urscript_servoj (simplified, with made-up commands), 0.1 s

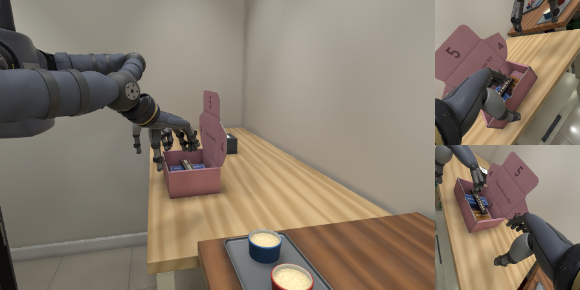R joints 39 81 -46 126 77 -38 3, 471 -251 163, 20 14 -97, 73 63 24, 84, tips 15 -3 125, 21 96 125, 4 96 125, -12 97 122, -27 95 107. L joints 95 22 -111 129 32 -70 96, 427 -34 130, 15 -8 -98, -87 46 -17, 84, tips 15 3 124, 21 -96 125, 4 -96 126, -13 -97 121, -27 -97 106. Torso joints 719. Base. Camera 404 -914 357, 25 94 -25, 96 -26 0
right: servoj([0.6779, 1.4141, -0.7983, 2.1971, 1.3457, -0.6589, 0.0475])
right: rq_move(32)
right: set_thumb([0.015, -0.003, 0.125])
right: set_index([0.021, 0.096, 0.125])
right: set_middle([0.004, 0.096, 0.125])
right: set_ring([-0.012, 0.097, 0.122])
right: set_little([-0.027, 0.095, 0.107])
left: servoj([1.6648, 0.3780, -1.9364, 2.2481, 0.5609, -1.2299, 1.6836])
left: rq_move(32)
left: set_thumb([0.015, 0.003, 0.124])
left: set_index([0.021, -0.096, 0.125])
left: set_middle([0.004, -0.096, 0.126])
left: set_ring([-0.013, -0.097, 0.121])
left: set_little([-0.027, -0.097, 0.106])
set_torso([0.719])
set_base([0.000, 0.000, 0.0000])

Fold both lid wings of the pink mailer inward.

right: servoj([0.6245, 1.4055, -0.7969, 2.1453, 1.1756, -0.5175, 0.2057])
right: set_middle([0.004, 0.096, 0.126])
right: set_little([-0.028, 0.097, 0.106])
left: servoj([1.6440, 0.3752, -1.9467, 2.2401, 0.5351, -1.2292, 1.6881])
left: rq_move(31)
left: set_index([0.021, -0.097, 0.125])
left: set_middle([0.004, -0.097, 0.126])
left: set_ring([-0.013, -0.097, 0.122])
set_base([0.000, 0.000, 0.0002])
